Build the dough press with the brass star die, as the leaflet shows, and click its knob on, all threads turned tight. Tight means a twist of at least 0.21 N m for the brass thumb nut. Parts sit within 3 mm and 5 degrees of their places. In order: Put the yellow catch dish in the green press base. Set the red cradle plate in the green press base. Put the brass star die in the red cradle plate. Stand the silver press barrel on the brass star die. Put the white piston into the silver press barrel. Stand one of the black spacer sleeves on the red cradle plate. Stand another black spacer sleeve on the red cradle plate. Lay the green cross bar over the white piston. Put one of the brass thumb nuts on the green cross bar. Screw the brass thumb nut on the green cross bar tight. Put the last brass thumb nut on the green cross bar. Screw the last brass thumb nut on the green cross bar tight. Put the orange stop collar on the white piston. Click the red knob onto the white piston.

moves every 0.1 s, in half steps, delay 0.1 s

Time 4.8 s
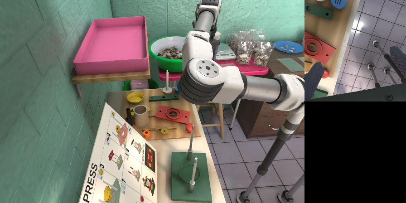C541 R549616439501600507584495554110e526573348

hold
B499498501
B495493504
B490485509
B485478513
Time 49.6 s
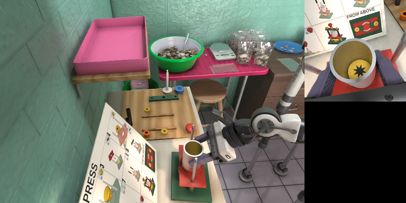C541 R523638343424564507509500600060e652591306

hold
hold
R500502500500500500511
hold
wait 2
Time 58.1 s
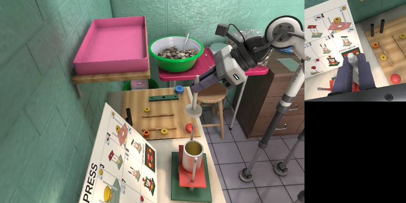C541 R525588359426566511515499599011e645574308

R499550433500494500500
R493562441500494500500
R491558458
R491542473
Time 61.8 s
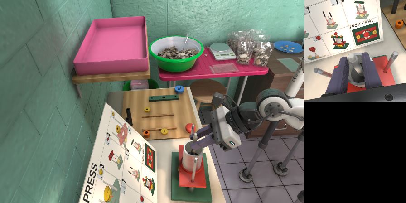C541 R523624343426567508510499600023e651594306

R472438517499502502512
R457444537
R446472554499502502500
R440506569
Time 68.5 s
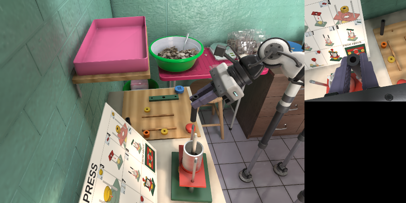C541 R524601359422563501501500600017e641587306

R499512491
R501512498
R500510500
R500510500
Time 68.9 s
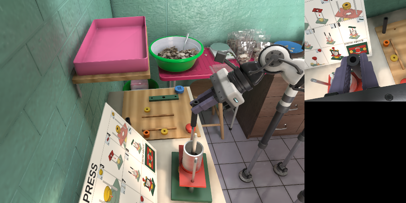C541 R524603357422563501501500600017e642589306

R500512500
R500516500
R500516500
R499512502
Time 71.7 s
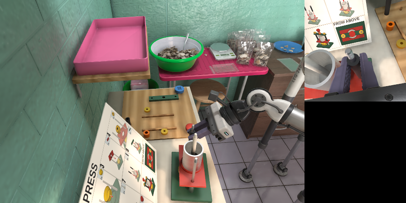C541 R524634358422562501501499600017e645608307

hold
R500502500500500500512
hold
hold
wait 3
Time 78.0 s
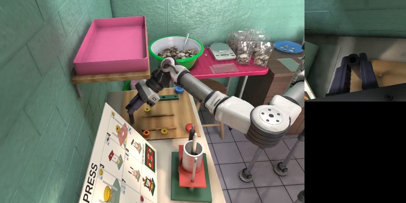C541 R473636397426563475468500595016e571604339

R564496549500512500500
R555496524500510500500
R546488488500508500500
R540480460500508500500
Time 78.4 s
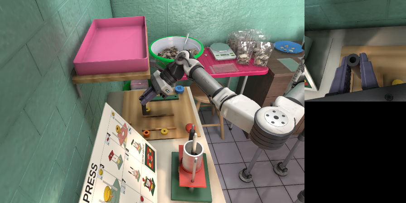C541 R486634403424563481475500597016e574604335

R540468432501510498500
R544462416501512498500
R547458409500512500500
R547458409500512500500e606478428
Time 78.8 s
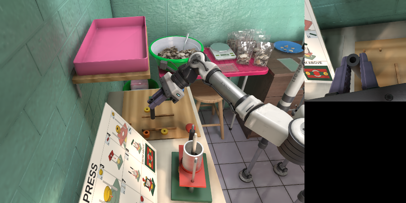C541 R495627387423563487483500598016e591602321

R545456408500514500500e611480436
R545456408500514500500e610488449
R545456408500512500500e611488458
R543456407500512500500e610490466
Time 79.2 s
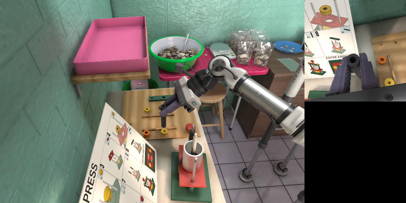C541 R504618368422563494492500600016e614599310

R545456408500512500500
R545458408501514498500
R544456410501514498500
R542456411500512500500
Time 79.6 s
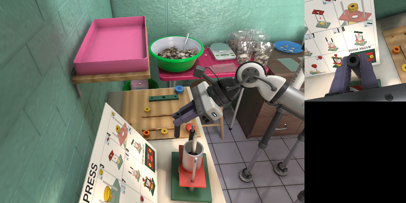C541 R514608348422563502502499600016e635598306

R539462419500510500500
R534468432500510500500
R523478453500508500500
R514486471
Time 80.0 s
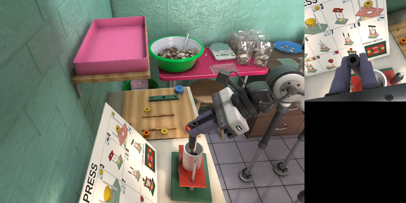C541 R521601334422563507509499600016e647599306

R507492483500502500500
R504496489
R502498494
hold
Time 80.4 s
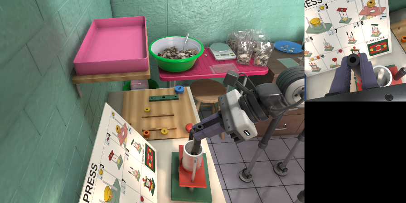C541 R522600331422563508510499600016e648599306

hold
R499506487
R498512473
R498514478
R499514491
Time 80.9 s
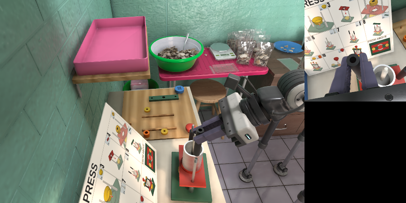C541 R521602328422563508509499600016e649601306

R499512497
R500510500
R500510500
R500512500
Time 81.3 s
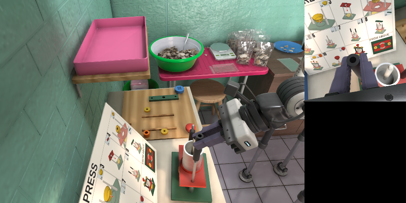C541 R521604328422563508510499600016e649602306

R500514500
R500518500
R501514503
R501508503
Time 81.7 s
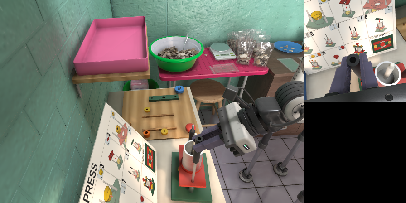C541 R521607328422563508510499600016e650604306

R499502502
R496502499
R497500497
R501500496
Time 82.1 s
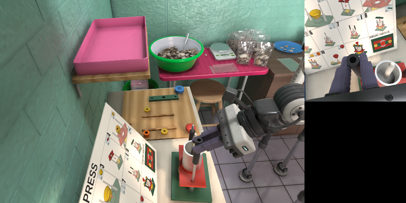C541 R521608328423563508510499600016e650604306

hold
R504500501
R501500503
R499500504
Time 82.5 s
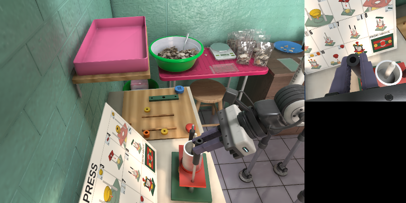C541 R522608327422562508509499600016e650604307

R499502502
R500502500
hold
hold
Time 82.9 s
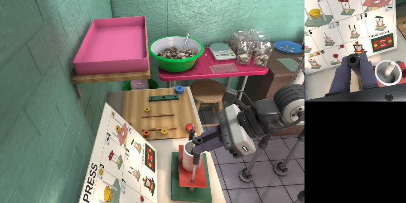C541 R521608328422563508509500600016e650604307

R498532499
R498562499
R500580500
R500578500
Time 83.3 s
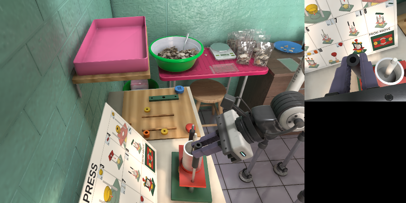C541 R521617328422563508509499600016e652611308

R500576500
R500570500
R500552500
R500532500
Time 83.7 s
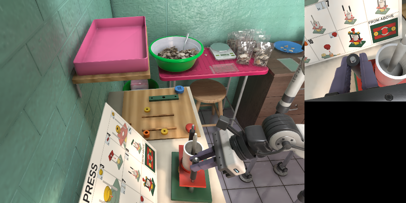C541 R521632328422563508510499600016e654619310

R500514500
hold
hold
R500502500501500498512
hold
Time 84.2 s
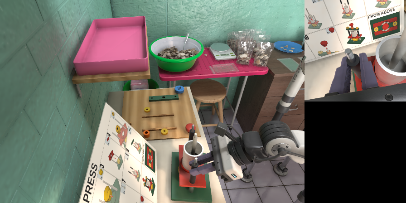C541 R521634328422563508510500600016e654620310

hold
R500500500500500500500
hold
hold
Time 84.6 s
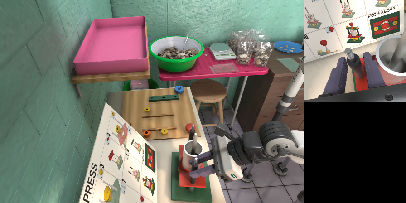C541 R521635328423563508510499600028e654620310

R492484499
R478456502
R465432506500498500500
R459420512
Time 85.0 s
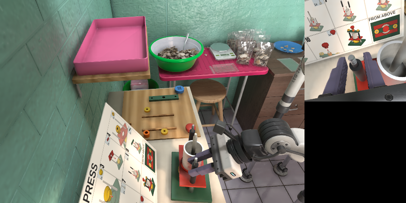C541 R518629328423563508509499600028e649615308

R459418522500496500518
R459422538498496499500
R465440557499496497500
R477468575
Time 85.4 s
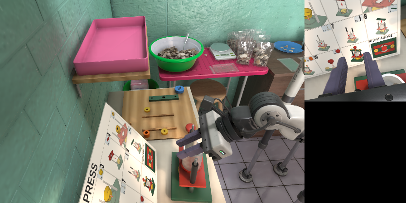C541 R510612334423564505507500600028e636603306

R487494592500496500500
R494512601500496500500
R498522609500496500500
R500528608501496498500
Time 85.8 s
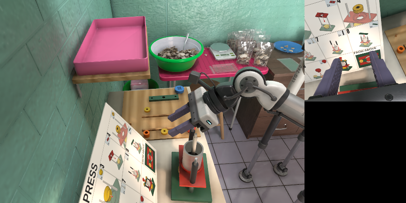C541 R507612353424564504504499600046e626600307

R501530606
R504534605498498499500
R506538605498496499500
R508540604
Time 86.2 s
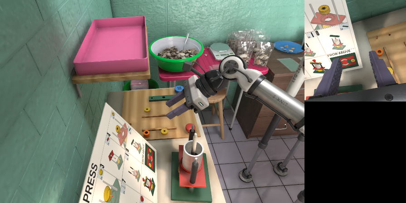C541 R508618376424565502502500600046e611600311

R508544604501498498500
R511546603501498498500
R513550602501496498500e414510550
R514552600
